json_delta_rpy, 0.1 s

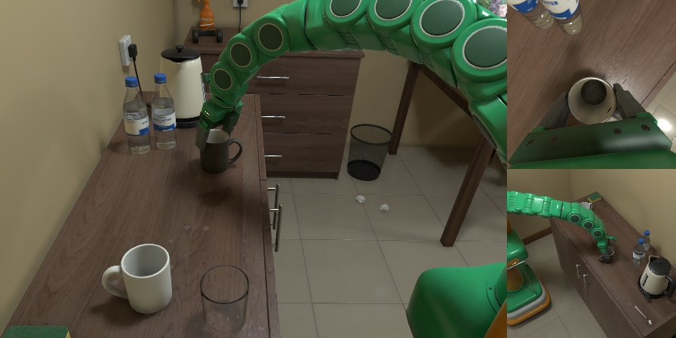R 538 613 88, 24 24 -94, 71 -71 0, 78. Camera -396 547 605, 84 -4 -55, -2 -100 4

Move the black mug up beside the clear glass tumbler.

{"arm": {"position": {"x": 0.3, "y": 0.1, "z": 4.0}, "grip": 0.73}}
